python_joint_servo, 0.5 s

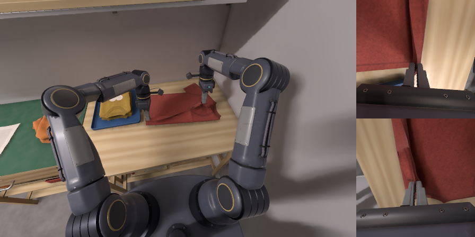R joints 1 46 4 65 -20 88 -77, 532 -230 901, -29 1 -96, 95 -6 -29, 4. L joints 4 59 34 71 -39 88 -55, 500 90 848, -34 2 -94, -94 6 34, 5. Torso joints 448. Base. Head -9 54. Camera 46 -11 1451, 57 -9 -82, -15 -99 0
right.servo_j([0.012, 0.807, 0.061, 1.136, -0.353, 1.527, -1.349])
right.gripper.move(0.004)
left.servo_j([0.073, 1.028, 0.596, 1.241, -0.684, 1.535, -0.952])
left.gripper.move(0.005)
torso.move(0.448)
base.move(0.000, 0.000, 0.000)
head.move(-0.149, 0.950)

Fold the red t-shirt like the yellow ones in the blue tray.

right.servo_j([0.033, 1.047, 0.051, 0.820, -0.352, 1.672, -1.409])
right.gripper.move(0.006)
left.servo_j([0.043, 1.138, 0.573, 1.061, -0.661, 1.668, -1.013])
left.gripper.move(0.006)
head.move(-0.152, 0.948)
